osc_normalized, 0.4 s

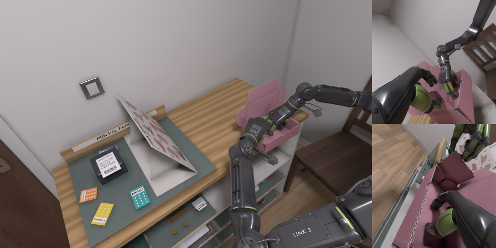R 515 -23 19, 17 -3 -98, 17 99 0, 40, tips 15 19 124, 24 74 125, 7 74 126, -10 40 66, -22 39 60. L 472 119 133, 35 -58 -73, -23 70 -67, 39, tips 14 -20 124, 24 -74 125, 7 -74 125, -10 -40 66, -21 -39 59. Base. Camera 29 669 785, 68 -32 -66, -51 -85 -12

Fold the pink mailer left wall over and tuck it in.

[-0.002, 0.004, 0.001, 0.000, 0.000, 0.000, 0.05, 0.000, 0.000, 0.000, 0.006, 0.005, 0.006, 0.000, 0.000, 0.000, 0.000, 0.000, 0.000, 0.000, 0.000, 0.000, -0.010, 0.373, -0.139, -0.058, -0.021, -0.073, 0.22, 0.004, -0.007, 0.002, 0.000, 0.000, 0.000, 0.000, 0.000, 0.000, 0.000, 0.000, 0.000, 0.000, 0.000, 0.000, 0.000, 0.000, 0.000]
